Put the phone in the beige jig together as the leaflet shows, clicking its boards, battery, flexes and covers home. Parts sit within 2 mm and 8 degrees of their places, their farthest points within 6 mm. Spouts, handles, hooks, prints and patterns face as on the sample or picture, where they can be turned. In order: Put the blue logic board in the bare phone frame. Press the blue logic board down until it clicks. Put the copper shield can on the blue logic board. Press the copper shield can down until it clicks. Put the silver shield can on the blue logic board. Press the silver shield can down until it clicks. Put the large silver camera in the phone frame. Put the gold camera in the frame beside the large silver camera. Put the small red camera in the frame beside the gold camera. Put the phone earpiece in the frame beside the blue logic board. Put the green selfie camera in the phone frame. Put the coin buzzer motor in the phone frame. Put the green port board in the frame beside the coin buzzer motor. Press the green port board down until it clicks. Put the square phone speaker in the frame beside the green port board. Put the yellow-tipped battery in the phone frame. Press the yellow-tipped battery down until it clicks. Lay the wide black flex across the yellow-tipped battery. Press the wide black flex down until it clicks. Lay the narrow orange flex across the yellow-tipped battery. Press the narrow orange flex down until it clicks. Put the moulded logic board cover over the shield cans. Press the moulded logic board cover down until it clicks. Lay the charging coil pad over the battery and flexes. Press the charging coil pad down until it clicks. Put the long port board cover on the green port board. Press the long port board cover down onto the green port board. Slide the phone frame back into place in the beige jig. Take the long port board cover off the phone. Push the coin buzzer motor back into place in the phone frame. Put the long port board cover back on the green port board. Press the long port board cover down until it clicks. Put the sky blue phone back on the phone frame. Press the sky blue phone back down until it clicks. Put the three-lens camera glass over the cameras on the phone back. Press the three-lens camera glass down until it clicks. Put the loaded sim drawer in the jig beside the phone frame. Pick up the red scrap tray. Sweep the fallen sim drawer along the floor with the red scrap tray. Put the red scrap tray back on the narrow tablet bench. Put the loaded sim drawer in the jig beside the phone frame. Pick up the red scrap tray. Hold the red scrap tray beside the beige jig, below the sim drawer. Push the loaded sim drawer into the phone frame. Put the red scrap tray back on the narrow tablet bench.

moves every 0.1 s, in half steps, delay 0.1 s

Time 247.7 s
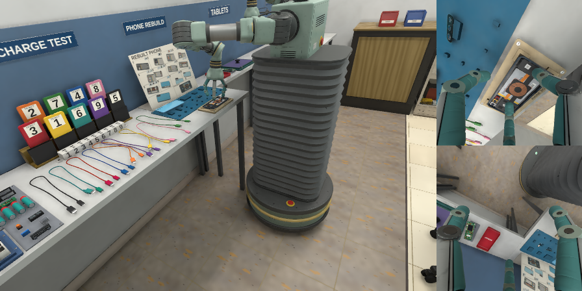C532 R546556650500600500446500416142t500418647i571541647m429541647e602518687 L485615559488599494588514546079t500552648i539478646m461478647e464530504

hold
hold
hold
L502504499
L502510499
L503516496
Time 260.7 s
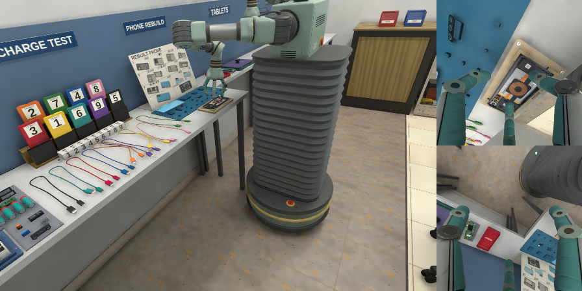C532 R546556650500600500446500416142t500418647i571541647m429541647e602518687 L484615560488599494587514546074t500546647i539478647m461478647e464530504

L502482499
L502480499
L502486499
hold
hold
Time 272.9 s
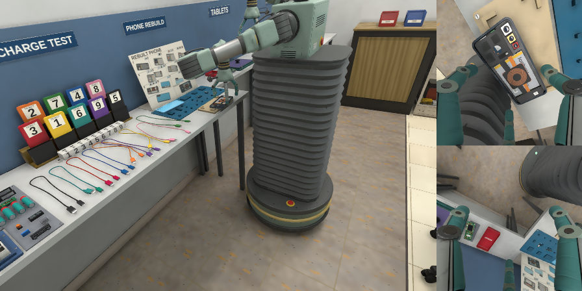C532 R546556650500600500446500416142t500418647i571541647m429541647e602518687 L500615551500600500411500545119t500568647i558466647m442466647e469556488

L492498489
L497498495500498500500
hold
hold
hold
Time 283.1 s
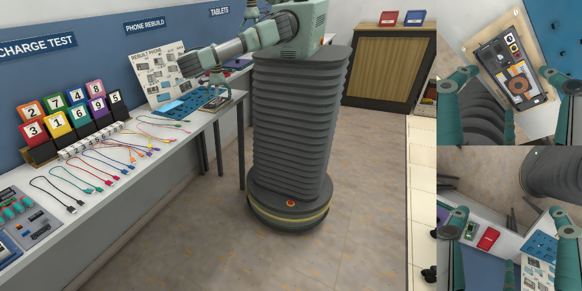C532 R546556650500600500446500416142t500418647i571541647m429541647e602518687 L490618549499600501416499554114t500564647i557467646m443467646e470553482

hold
hold
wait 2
L515498503499498498500t500493500i492504500m508504500
L528498510498496496500t500489500i489506500m511506500
L539500513498494496500t500490500i489506500m511506500
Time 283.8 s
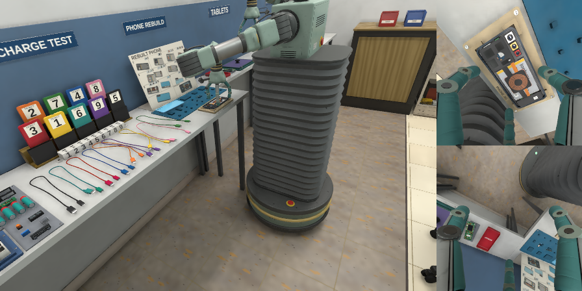C532 R546556650500600500446500416142t500418647i571541647m429541647e602518687 L491616550500600500415500553105t500561647i552469647m448470646e469553482

L542500514498494496500t500493500i490506500m511506500
L543500515498494496500t500496500i496503500m504503500
L543500515497494495500t500496500i496503500m504503500
L540500515t500494500i496502500m503502500
L535500510498496496500t500498500i491505499m509505499
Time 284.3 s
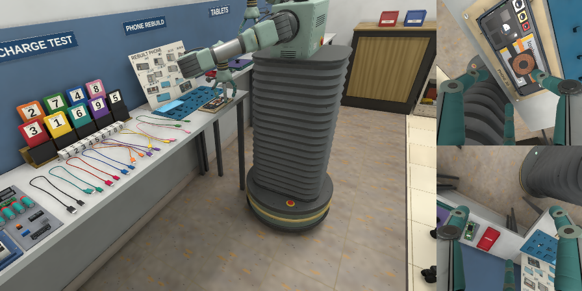C532 R546556650500600500446500416142t500418647i571541647m429541647e602518687 L499617553503600499413503549083t500551647i542476646m458476646e468556490

L522498506t500480496i471517491m529516491
L510498501499498498500t500493499i493504499m507504499
Lt500501501i508496502m492496502
L502498499i516491504m484491504
L502498499t500505501
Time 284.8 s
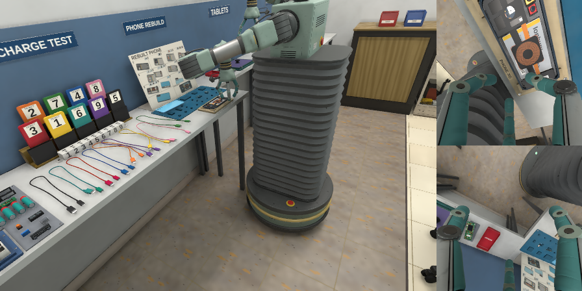C532 R546556650500600500446500416142t500418647i571541647m429541647e602518687 L504617555504600497412505548055t500540646i529483645m471483645e468558494

hold
hold
L502500499
L502504499
L500506500
L500506500
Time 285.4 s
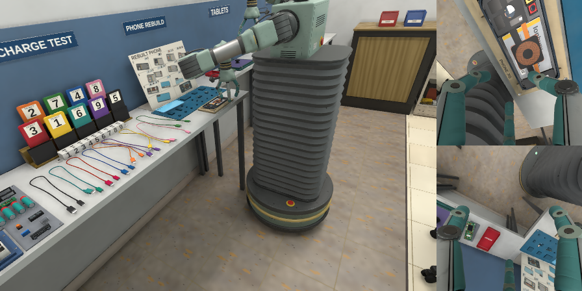C532 R546556650500600500446500416142t500418647i571541647m429541647e602518687 L504617555505600497412505548073t500545647i539478646m461478646e468558495

L498504501
L498502501
L496500502
L496498502t500501500
L495498503t500502500
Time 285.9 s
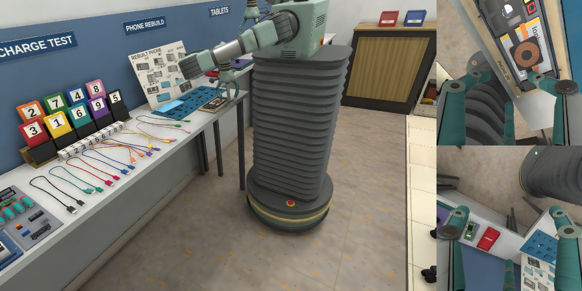C532 R546556650500600500446500416142t500418647i571541647m429541647e602518687 L504618555504600498412505548073t500544647i539478646m461478646e468559495

L495498503
Lt500502500
L498498501
hold
Lt500504501
Lt500505501
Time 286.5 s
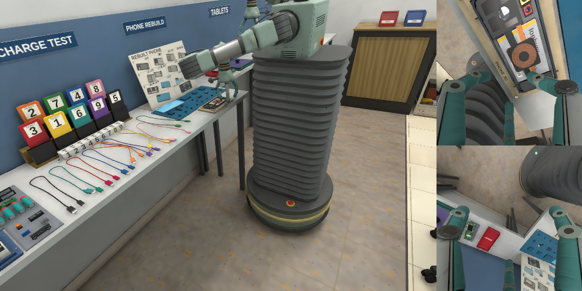C532 R546556650500600500446500416142t500418647i571541647m429541647e602518687 L503618556505600497412505548072t500543646i539478646m461478646e468559495

Lt500506501
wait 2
L498500501t500507500
L495500503
Lt500508500
L494498506t500509501
hold
Lt500511501
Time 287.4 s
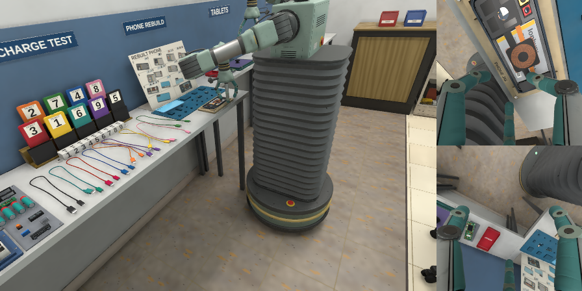C532 R546556650500600500446500416142t500418647i571541647m429541647e602518687 L502618556505600497412506548071t500541646i539478646m461478646e468559495

Lt500512502
Lt500513502
Lt500514502
L496500502t500515501
Lt500515501
Lt500516501
hold
Lt500517501
L494500506t500518501
L492500507
L490500508t500519500
L489502508t500520500
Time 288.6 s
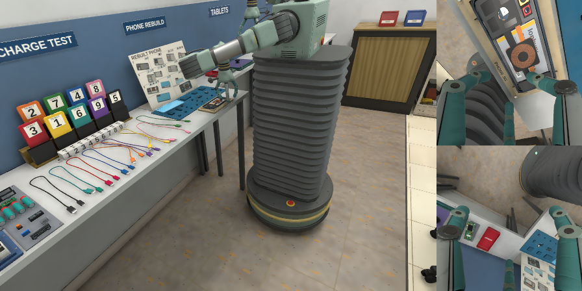C532 R547556650500600500446500416142t500418647i571541647m429541647e602518687 L502618556505600497412506548071t500542646i539478646m461478646e468559495

Lt500521500
hold
Lt500523501
hold
Lt500524501
hold
Lt500525500
hold
Lt500526500
hold
L494500506
L498500501t500526500
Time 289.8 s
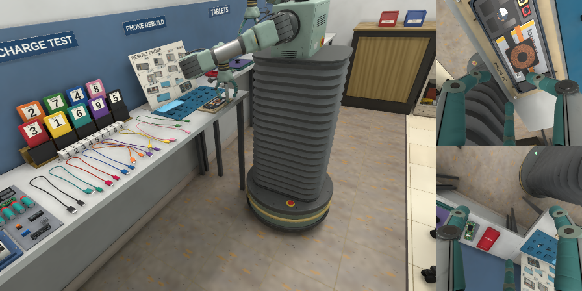C532 R547556650500600500446500416142t500418647i571541647m429541647e602518687 L502618556505600497412506548071t500541645i539478646m461478646e468559495

L502500499
L504500498t500525500
L504498498
L504498498t500521500
L502496499t500518500
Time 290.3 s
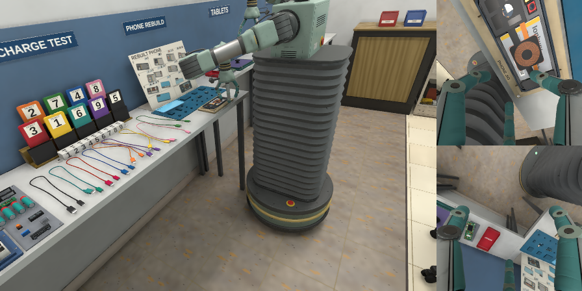C532 R546556650500600500446500416142t500418647i571541647m429541647e602518687 L504618555505600497412506548076t500549646i539478646m461478646e468559495

L502494499t500516501
Lt500513501
Lt500510500
Lt500508500
Lt500506500
Lt500505500
Lt500504500
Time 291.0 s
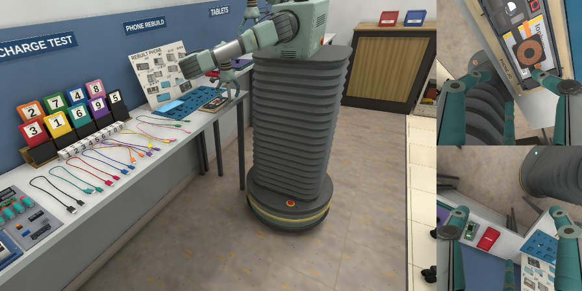C532 R546556650500600500446500416142t500418647i571541647m429541647e602518687 L505618555505600497412506548078t500551647i539478646m461478646e468559495

Lt500501500
Lt500492499
Lt500490499
hold
hold
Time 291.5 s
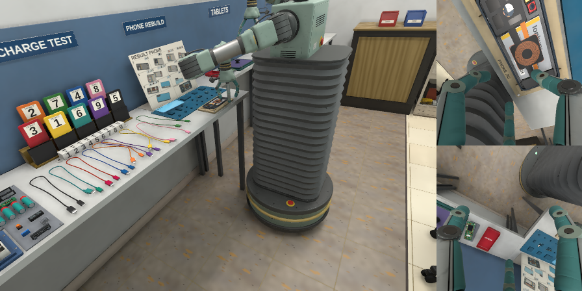C532 R546556650500600500446500416142t500418647i571541647m429541647e602518688 L504618555505600498412505548076t500549647i539478646m461478646e468559495

L503498496t500494496i493504491m507504491
L504498495t500490492i489506486m511506486
Lt500488488i490506488m510506488
Lt500488493i495503499m505503499
Lt500484493i483510493m517510493
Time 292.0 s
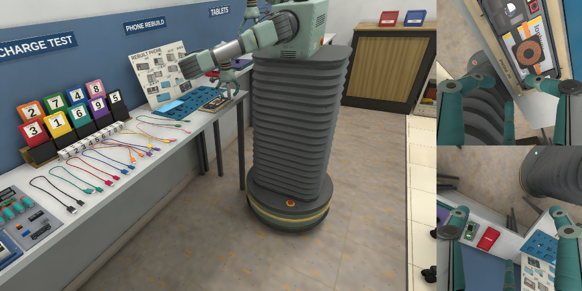C532 R546556650500600500446500416142t500418647i571541647m429541647e602518687 L504618555504600498412505548051t500536639i528484635m472484634e468559495

Lt500503501i499500498m501500498
Lt500505499
Lt500506499
hold
Li502499500
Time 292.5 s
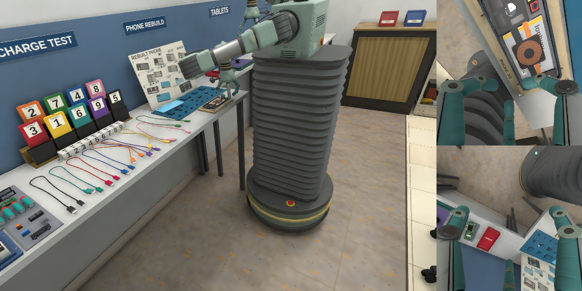C532 R546556650500600500446500416142t500418647i571541647m429541647e602518687 L504618555505600497412505548044t500532634i525485632m475485632e468559495

Lm499500500
hold
L496494497503508501500
L488490495504518503500
L482492492505528502500
L476498490505534502500
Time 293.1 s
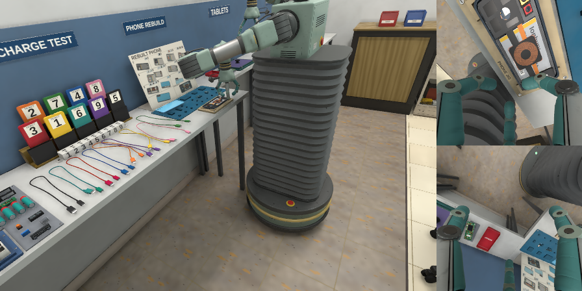C532 R546556650500600500446500416142t500418647i571541647m429541647e602518687 L503617555504600499416504554046t500531633i527484632m473485632e468558494

L474502489508536502500
L474504489508536502500
L476504490507536501500
L476502490507536501500
L475502491509536500500
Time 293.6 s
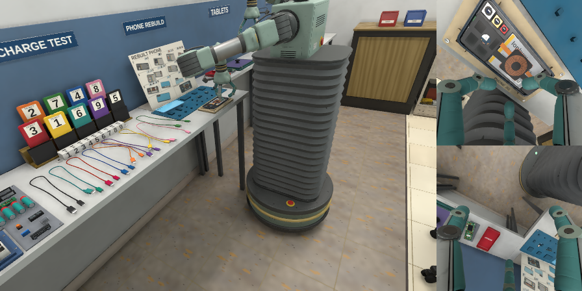C532 R546556650500600500446500416142t500418647i571541647m429541647e602518687 L497618553503600503435500576046t500531633i527484632m473485632e469554486

L475504491509534500500
L482510492506528499500
L490516494503518501500
L495512496
hold
